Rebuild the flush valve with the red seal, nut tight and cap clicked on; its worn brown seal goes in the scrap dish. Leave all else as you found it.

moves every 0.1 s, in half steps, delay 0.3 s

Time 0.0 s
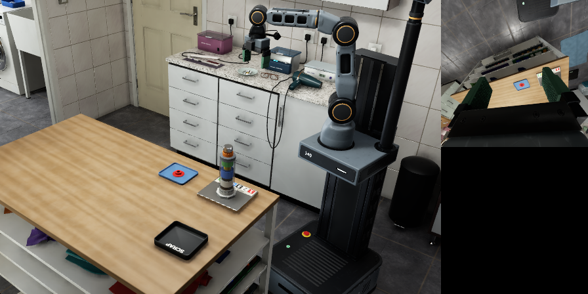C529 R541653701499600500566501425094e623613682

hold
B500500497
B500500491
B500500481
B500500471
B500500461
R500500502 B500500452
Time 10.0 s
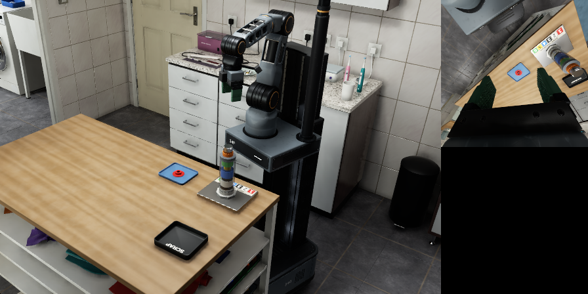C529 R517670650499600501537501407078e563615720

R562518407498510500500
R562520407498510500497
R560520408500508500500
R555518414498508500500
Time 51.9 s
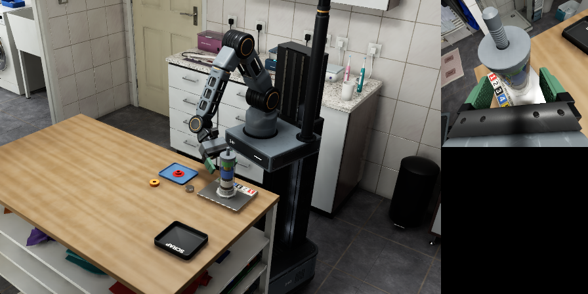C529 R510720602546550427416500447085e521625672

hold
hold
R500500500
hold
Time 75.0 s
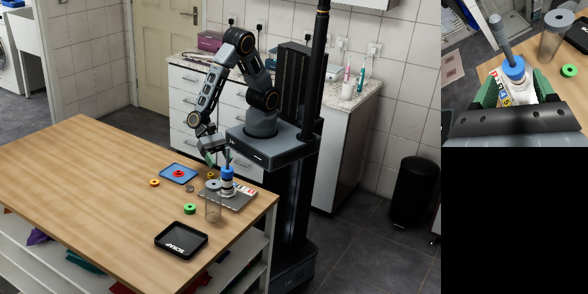C529 R507717606546550427415500447064e521623675

R517510470
R514508476500500500474
R508504487
R503500494
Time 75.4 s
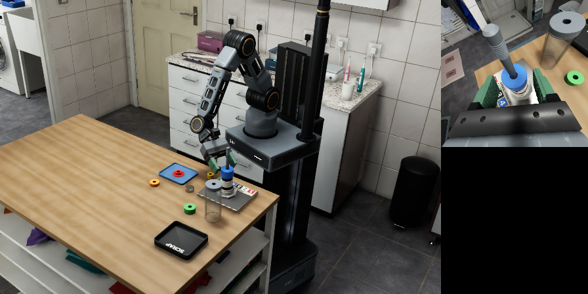C529 R511719600547550427416500446064e522625672

R500500498
hold
hold
hold
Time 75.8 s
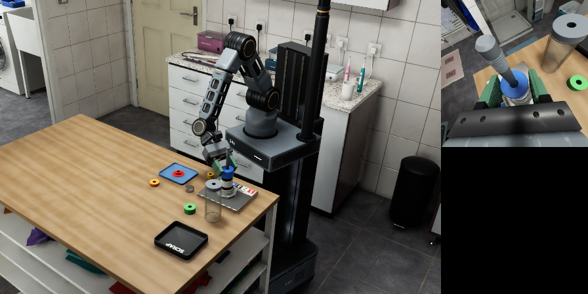C529 R513720597547550427416500446045e522626669

R500500500500500500493
hold
R500500500500500500504
hold
R500498500
R500484500
R500466500
R500444500
R500430500
R500422500
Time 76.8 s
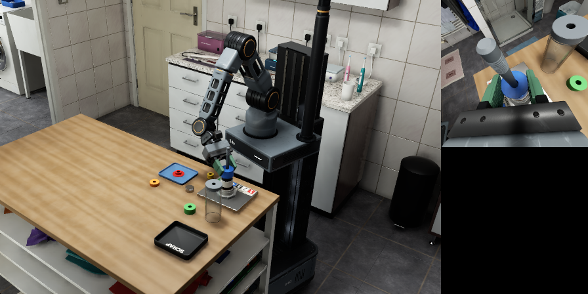C529 R513719597547550427416500446043e523625670

R500420500
R500420498
R500428500
R498444500
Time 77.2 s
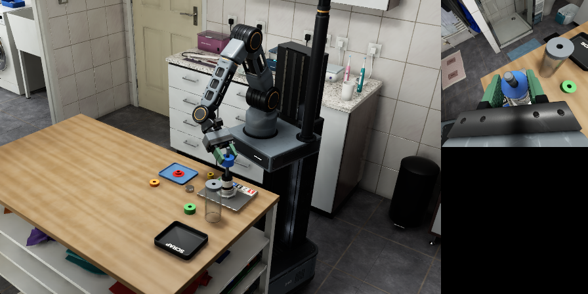C529 R513705597546550427416500446043e529620677

R498462500
R500480498
hold
R500500500
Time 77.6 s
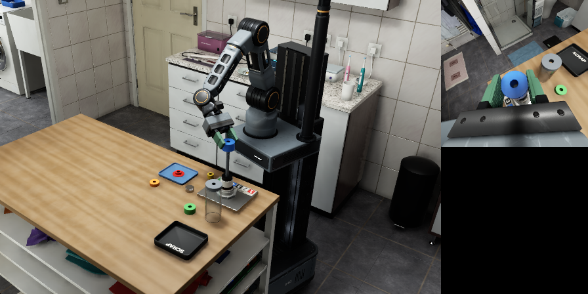C529 R513690597546550427416500446043e536616684

hold
hold
hold
R490494511500504500500
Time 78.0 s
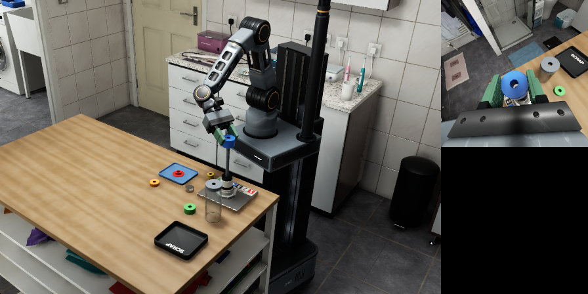C529 R513687597547550427416500446043e536615685

R479490519500508500500
R467496517500512500500
R461508504500514500500
R452528484500516500500
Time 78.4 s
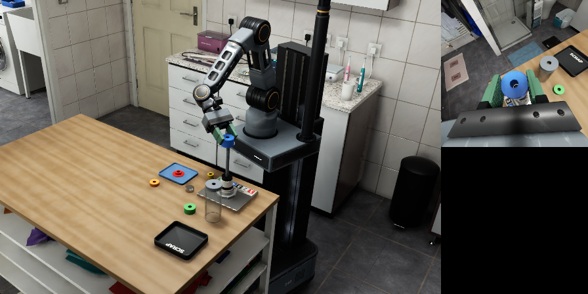C529 R512687598545550426415500448043e537615686

R444546469500516502500
R434560459500518502500
R430566454500520500500
R428568454500522500500
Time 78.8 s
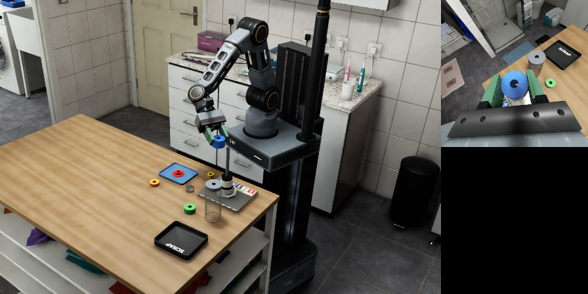C529 R503690597537550422410500457043e534616685

R427570452500522500500
R427570452500522500500
R425568453500522502500
R425568453500524502500
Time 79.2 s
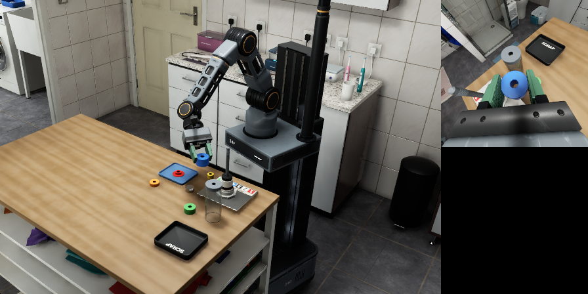C529 R489704587526550418405500470043e523623675

R427568454500522502500
R428568454500522500500
R428568454500522500500
R430564456500520502500
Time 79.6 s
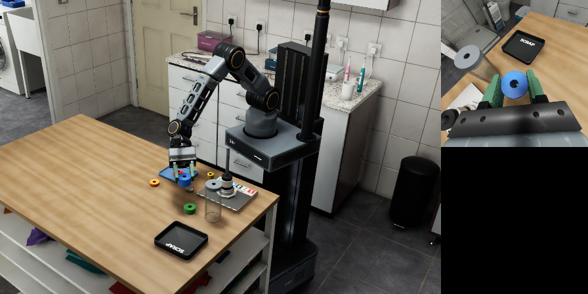C529 R473718577513550414401500485043e512635664

R438560459500518502500
R456550471500514500500
R474544484500510500500
R489536492
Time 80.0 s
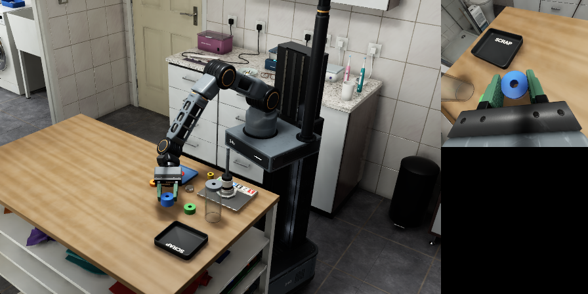C529 R458732567501550414400500499043e504649656

R496530497
R500522500
R500514500500500500523
R500508500
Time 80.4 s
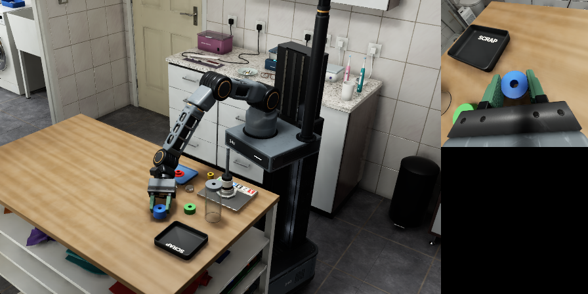C529 R453741564496550414400500505043e500659652

hold
hold
hold
hold
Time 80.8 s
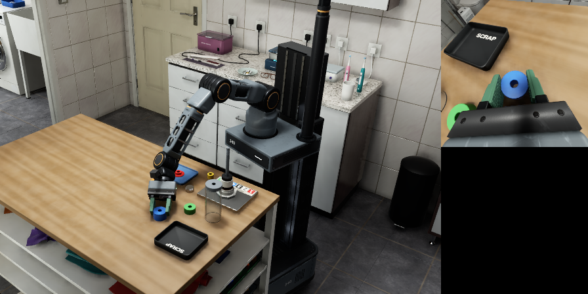C529 R453743564496550413400500505043e500661651

hold
hold
hold
hold
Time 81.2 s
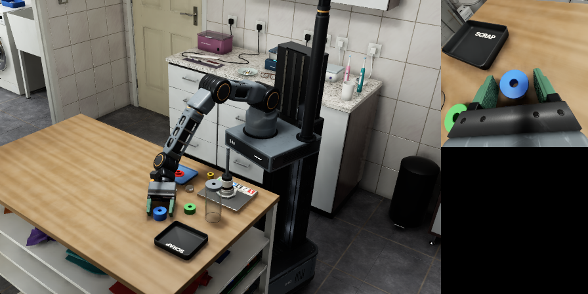C529 R453744564496550414400500505066e500662651

R503492519500496500500
R506482539500490500500
R512468563498484500500
R524462577498478500500
R541460582500474500500
R560458579500472500497
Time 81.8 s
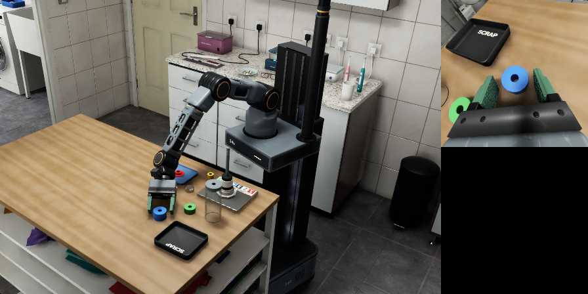C529 R454742568498550414400500502066e499659653

R578460565500472500500
R590464555500472498500
R598468546500474498500
R600468543500474500500
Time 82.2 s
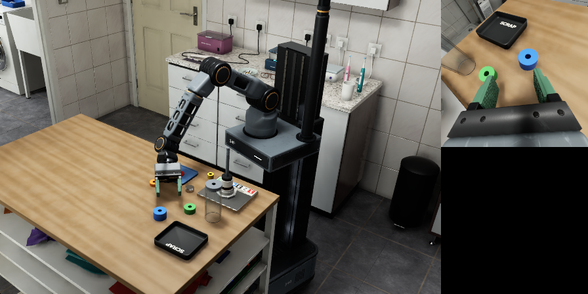C529 R462734584513550414401499485066e500647662

R603468541500474500500
R601470539500474500497
R597472538500476498500
R590474535500476498500
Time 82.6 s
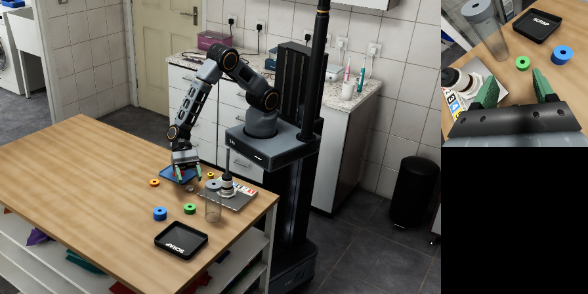C529 R481727595528550418406500467063e507636668

R568480527500482500500
R546486518500488500500
R525492510
hold
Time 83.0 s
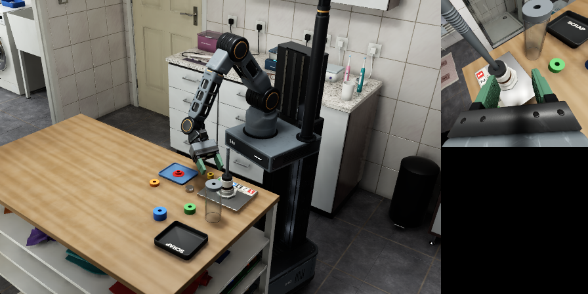C529 R501721604542550424412500452060e516627672

R500500500500498500500
hold
hold
R508504489
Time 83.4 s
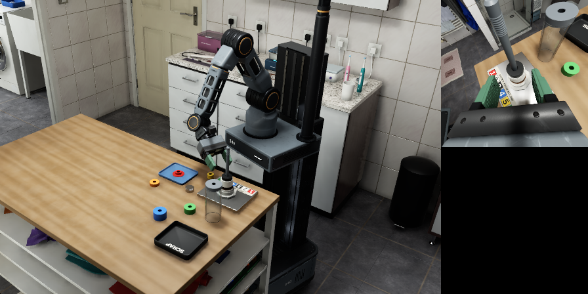C529 R507720606546550426415500447060e520625674

R514508476
R520512467
R522512465
R519510471
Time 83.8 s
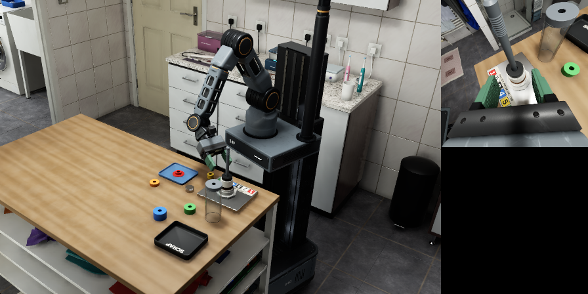C529 R508720605546550427415499447060e520625674

R514508476500500500471
R508504485
hold
hold
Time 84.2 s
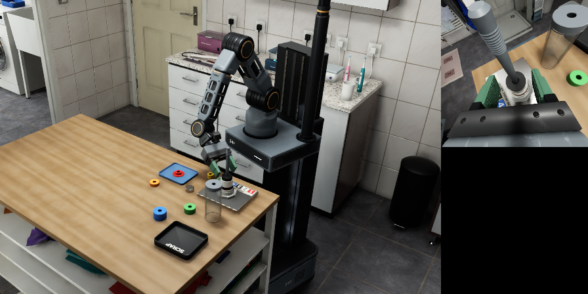C529 R512722599546550427415500447060e520627669

hold
R500500500
hold
hold
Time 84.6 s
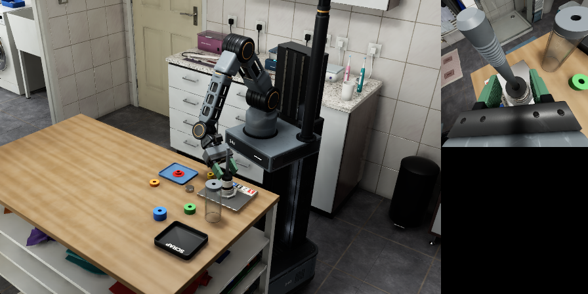C529 R513723597546550427415500447048e521627668

hold
R500482500500500500493
R500462500500500500504
R500438500
R500424500
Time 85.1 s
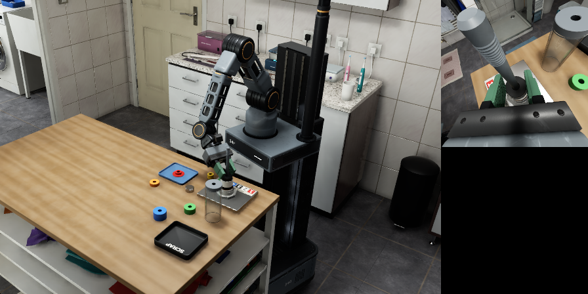C529 R513723597546550427415500447036e521627668

R500414500
R500414500
R498416498
R498420498
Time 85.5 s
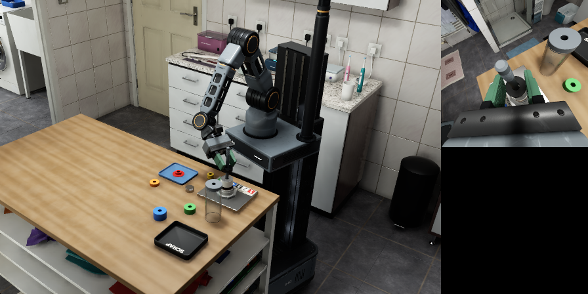C529 R513711597546550427415500447036e526622674

R500436500
R498456500
R498478498
hold
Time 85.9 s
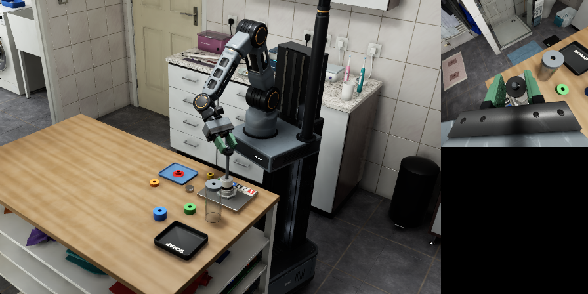C529 R513694597546550427416500446036e534617683

hold
hold
R496492501500502500500
R490484498500504500500
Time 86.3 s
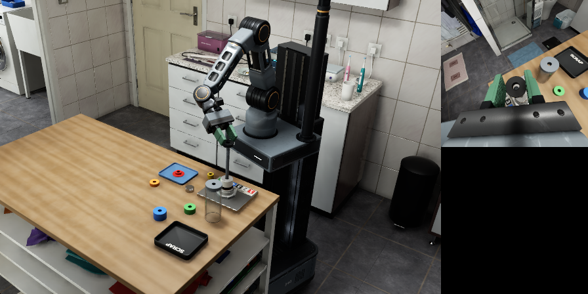C529 R513688597546550427415500447036e536615685

R474496496500506500500
R459518493500506500500
R437540490500508498500
R421554487500512500500
